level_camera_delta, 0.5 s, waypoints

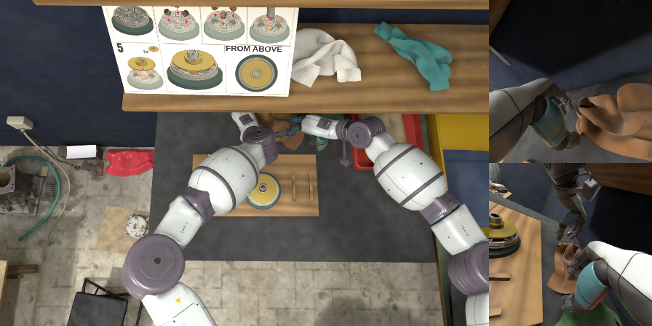R 211 1147 400, -16 98 8, -85 -18 50, 52, tips 21 22 153, 30 94 155, 6 95 155. L 3 1137 437, -7 99 13, 47 15 -87, 52, tips 21 -22 153, 30 -94 155, 6 -95 154. Base. Camera 1209, 0 97 26, 100 0 0

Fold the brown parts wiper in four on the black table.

R496502502500500499500t500500500i500500500m500500500 L496504502499497500501t500500500i500500500 B500500500
